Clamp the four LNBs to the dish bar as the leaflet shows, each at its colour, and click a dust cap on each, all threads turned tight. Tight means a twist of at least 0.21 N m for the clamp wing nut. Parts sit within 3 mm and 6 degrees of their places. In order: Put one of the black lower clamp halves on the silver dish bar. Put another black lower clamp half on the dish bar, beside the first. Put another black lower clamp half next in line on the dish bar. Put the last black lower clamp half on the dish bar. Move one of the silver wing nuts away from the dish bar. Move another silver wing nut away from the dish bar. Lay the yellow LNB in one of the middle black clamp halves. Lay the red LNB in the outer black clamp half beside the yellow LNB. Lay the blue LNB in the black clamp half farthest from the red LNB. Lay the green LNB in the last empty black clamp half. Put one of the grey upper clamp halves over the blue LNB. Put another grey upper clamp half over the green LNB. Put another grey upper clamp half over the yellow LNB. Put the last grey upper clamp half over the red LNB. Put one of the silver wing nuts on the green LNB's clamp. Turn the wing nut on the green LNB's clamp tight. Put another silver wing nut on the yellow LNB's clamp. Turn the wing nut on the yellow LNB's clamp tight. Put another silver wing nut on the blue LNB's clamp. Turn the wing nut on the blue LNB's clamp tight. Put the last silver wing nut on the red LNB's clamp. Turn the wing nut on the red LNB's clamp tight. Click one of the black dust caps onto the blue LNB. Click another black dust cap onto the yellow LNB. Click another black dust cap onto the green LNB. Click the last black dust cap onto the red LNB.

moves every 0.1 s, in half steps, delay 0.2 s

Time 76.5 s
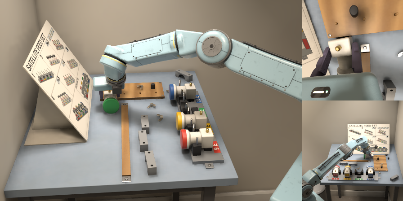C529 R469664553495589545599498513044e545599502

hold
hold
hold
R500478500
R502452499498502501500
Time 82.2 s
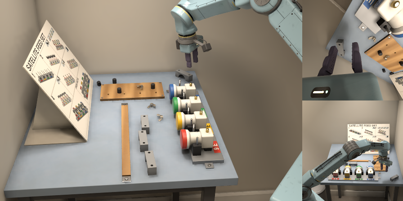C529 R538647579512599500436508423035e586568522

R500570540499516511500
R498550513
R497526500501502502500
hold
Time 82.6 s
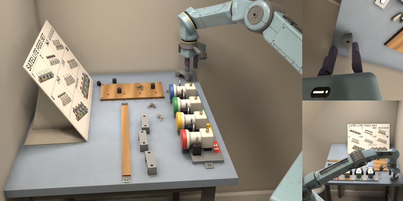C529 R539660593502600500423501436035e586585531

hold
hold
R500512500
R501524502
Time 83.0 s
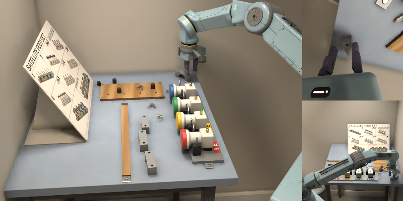C529 R538662592501600500423501436035e586587531

R501526502
R503518503
R501510502
R501504502500498500500
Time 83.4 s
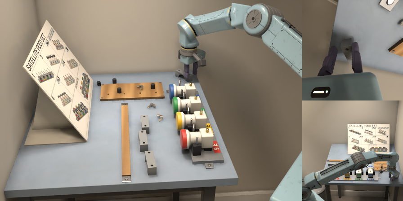C529 R539666593501600500423501436035e586589532

R500500500
R500500500500500500478
hold
hold
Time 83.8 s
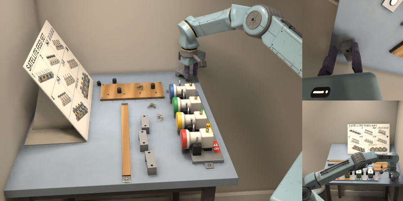C529 R539667593501600500424501436035e586590532

hold
hold
hold
hold
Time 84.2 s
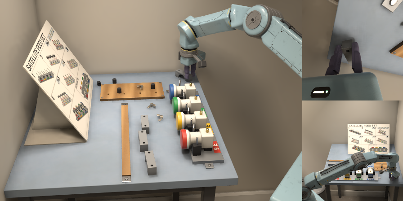C529 R539667593501600500423501436023e586590532

hold
R500482500
R500460497
R496430490500504500500
R493410477500508500500e509440479
R486410451500518500500e512422468
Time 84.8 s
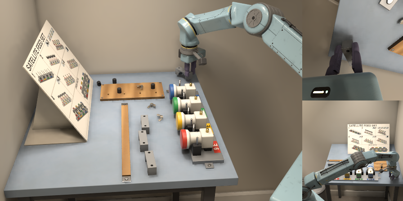C529 R539663593501600500423501436023e586587531

R481428426500526500500
R472458407500534500500
R471482393500540500500
R468496387499542498500
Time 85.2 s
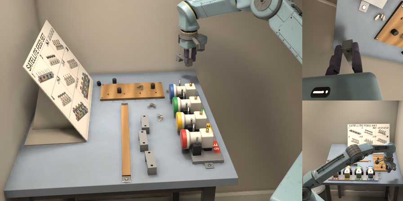C529 R536645583501600501416501446023e588571524

R468500390497540500500
R469502392498540501500
R475502405500534500500
R482510434500524500500e489480472
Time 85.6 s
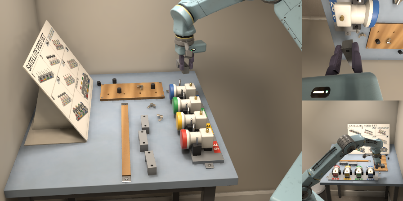C529 R529643559501600500403501475023e586556512

R491520465500514500500
R498516489
hold
hold
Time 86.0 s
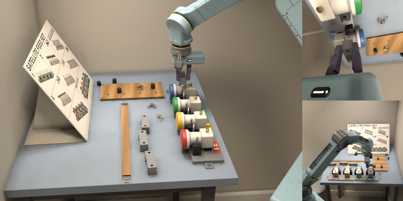C529 R526645544501600501400501494023e583551505

hold
hold
hold
R501512502
R500526500
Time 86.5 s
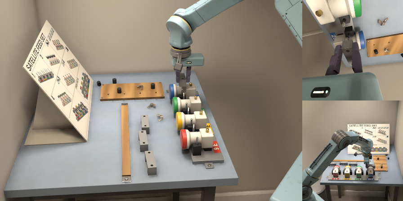C529 R525646543501600501400501495023e583551505

R500536500
R500536500
R500534500
R500524500
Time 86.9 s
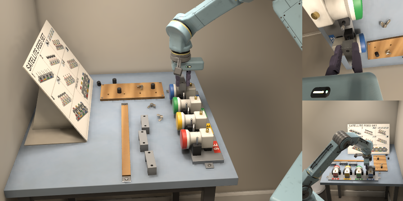C529 R525651543501600501400501495023e582553507

R500512500
hold
hold
R497504500500500500510
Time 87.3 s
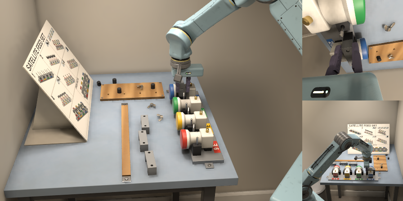C529 R525656543501600501400501495023e580555508

R497504500500500500508
R497504500
hold
hold
hold
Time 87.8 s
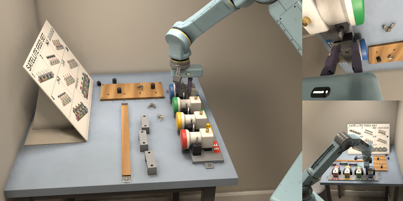C529 R525656543501600501400501495031e580556508

hold
R499480498
R493460495
R469452477506500500500
R441456456510500499504
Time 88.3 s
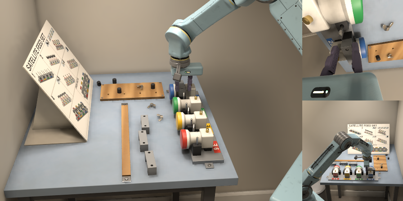C529 R525654543501600501400501495031e580555507

R418470439513500499500
R410488433514500501500e443504449
R406506428517500501500e437516452
R408522431517500501500e431524451
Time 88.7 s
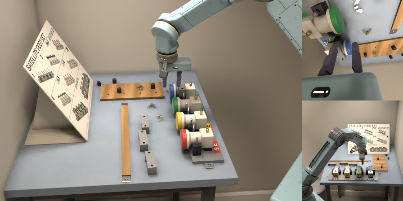C529 R511645533501600509400501495035e574551498

R426550445511502501500
R446574462508502501500
R473568484506500500500
R490546498
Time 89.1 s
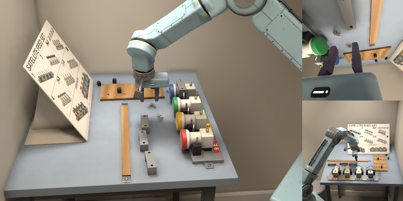C529 R493653520500598519400501496035e559557489

R500522503
hold
R500500500
hold
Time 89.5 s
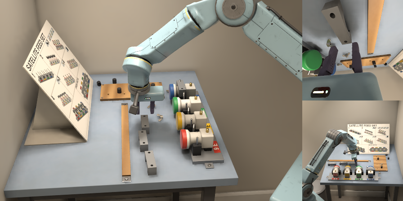C529 R490661519500598521400501495035e553563488

R501504502
R501516502
R500528506
R501528507
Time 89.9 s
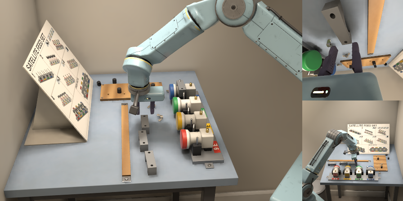C529 R490662519500598521400501495035e553564488

R504520505
R504512502
hold
hold
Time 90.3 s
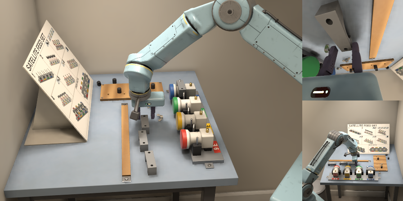C529 R491667520500598520400501495035e552567489

R500498500500500500478
hold
hold
hold
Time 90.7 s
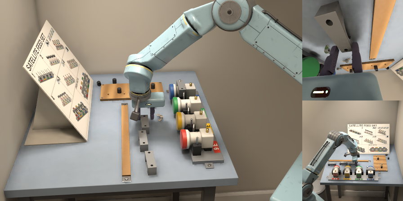C529 R491668520500598520400501495028e552567489

hold
hold
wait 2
R500484500
R501462502
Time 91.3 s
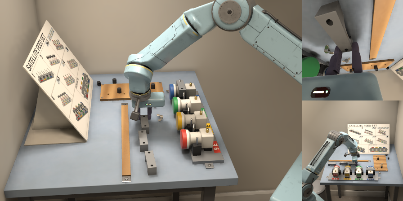C529 R491668520500598520400501495023e552567489

R511432506
R523412512
R547410520
R566426530e569440509
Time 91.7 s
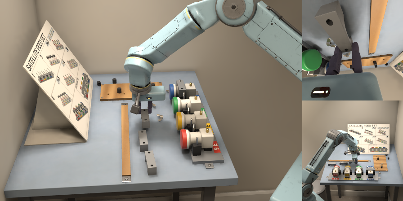C529 R492659521500598521400501495023e555562488

R586454542
R597482545499502498500
R597496545
R589502542
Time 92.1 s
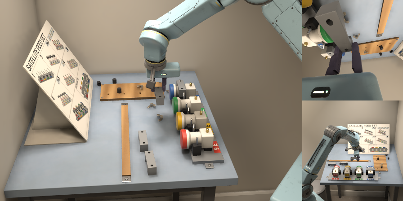C529 R506644527500598520400501495023e569549489

R559512528
R530520513
R510516505
hold
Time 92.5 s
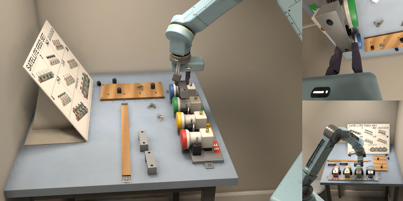C529 R524644536500598520400501496023e579544493

R500500500
hold
R500502500
R500512500
R501524502
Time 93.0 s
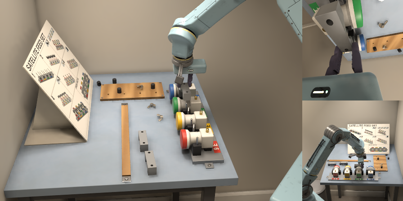C529 R526646536501598520400501496023e579544493

R501534502
R500538500501500502500
R499532498
R499522498
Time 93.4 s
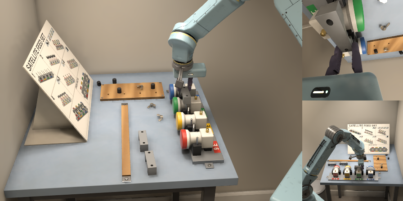C529 R526651536501598520400501496023e577546495

R500512500
hold
hold
R500502500500500500510
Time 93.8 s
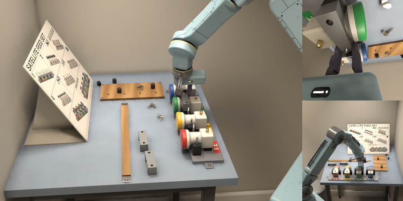C529 R526656536500598520400501496023e575548496

R497502500500500500508
R497502500
hold
hold
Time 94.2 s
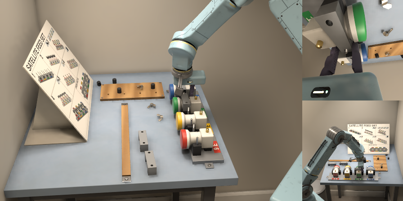C529 R525656536500598520400501496032e575549496

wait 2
R500482500
R496464495
R484454472497500500500e514480485
R464454444493500501504
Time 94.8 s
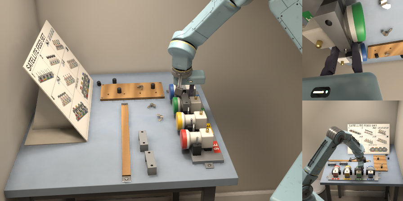C529 R525655536500598520400501496031e575548495

R449468420492498499500
R439486405490498498500
R437500403489498499500
R438502401489498499500
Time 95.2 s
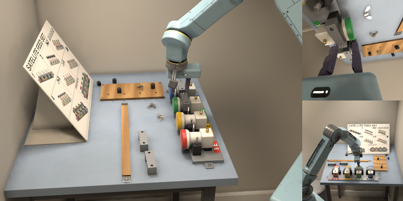C529 R518646525500599516400501496035e576544490

R438500401489498499500
R437502401490496501500e463516476
R439510402490496501500e459524477
R443522409490498498500e453530477
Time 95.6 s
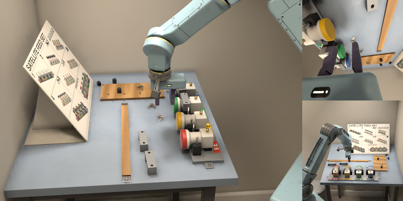C529 R504646503501600508400501494035e567546483

R453550424492498499500e450540485
R467570447e452544494
R483562475497500500500e466536500
R494544490
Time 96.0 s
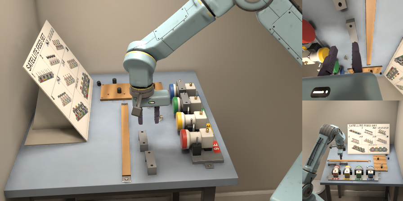C529 R492652484501600502400501492035e557553478

R500522500
hold
hold
hold
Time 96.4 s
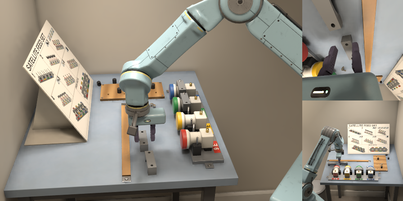C529 R490662480501600501400501492035e552559478

hold
R500512500
R500524500
R503526500
R504518499
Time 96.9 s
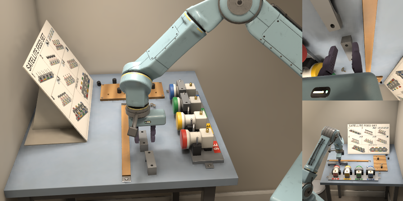C529 R490664480501600501400501492035e552559479

R503510500
hold
hold
R500500500500500500478
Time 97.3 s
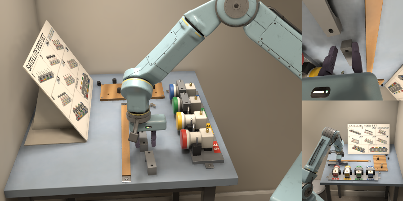C529 R490667480501600501400501492035e550561479

R500500500
hold
hold
hold
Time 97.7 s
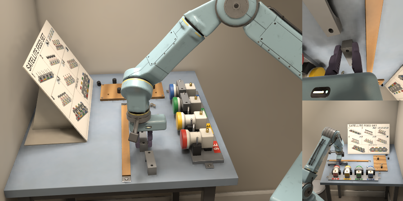C529 R490667480501600501400501492024e550561479

hold
hold
hold
R500482500
R503460500
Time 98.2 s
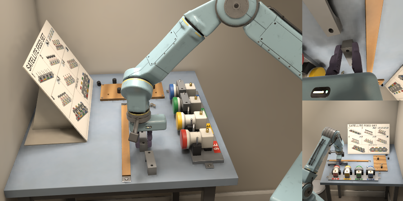C529 R490667480501600501400501492023e550561479

R512430505
R525410510
R550412520
R572430531500502500500
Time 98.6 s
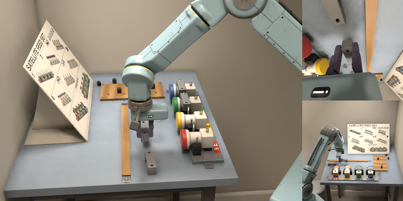C529 R492655481501600501400501492023e554556478

R594456538
R605482541500502500500e578454517
R602498541
R594504538500502500500
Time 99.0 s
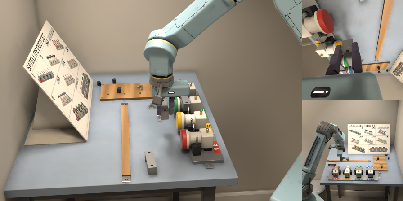C529 R509643488500600500400501493023e570542478

R564512524
R536518514
R512514505
hold
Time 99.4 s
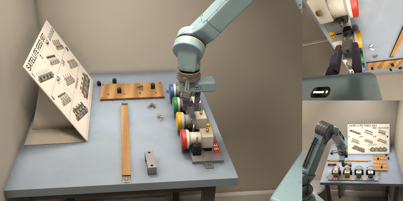C529 R527644494500600500400500494023e583535481

hold
hold
R500514500
R500526500
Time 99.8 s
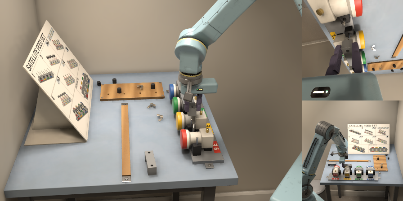C529 R527645495500600500400500494023e583536481

R498534501
R500538500
R499534498
R499524498
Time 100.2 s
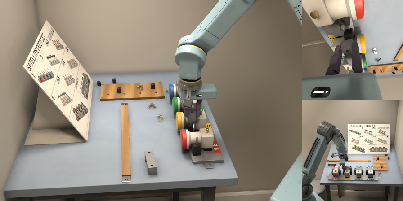C529 R527651495500600500400500494023e580538483

R500512500
hold
hold
R500504500500500500510
R497504500500500500508
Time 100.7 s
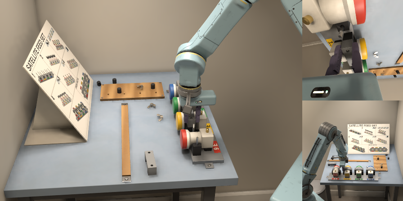C529 R527655495501600500400501494023e577540484

hold
hold
R500498500
hold
hold
